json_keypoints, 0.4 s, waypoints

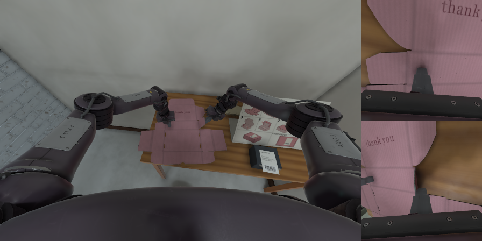R 576 -167 57, 0 44 -90, 1 -90 -44, 0. L 574 77 15, 0 -15 -99, 1 -99 15, 0. Base. Head 0 55. Camera 125 -2 711, 57 0 -82, 0 -100 0
{"right": {"points": [575.8, -219.9, 164.4, 575.5, -157.7, 61.4, 575.7, -175.6, 52.5]}, "left": {"points": [573.7, 95.7, 133.5, 573.9, 67.4, 16.5, 573.6, 87.2, 13.4]}, "base": [0.0, 0.0, 0.000], "head": [0.001, 0.960]}

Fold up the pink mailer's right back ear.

{"right": {"points": [576.5, -126.5, 163.4, 576.1, -93.0, 47.7, 576.4, -113.0, 43.7]}, "left": {"points": [573.0, 96.9, 123.7, 573.2, 68.6, 6.6, 572.9, 88.7, 3.6]}, "base": [0.0, -0.2, 0.000], "head": [-0.001, 0.959]}
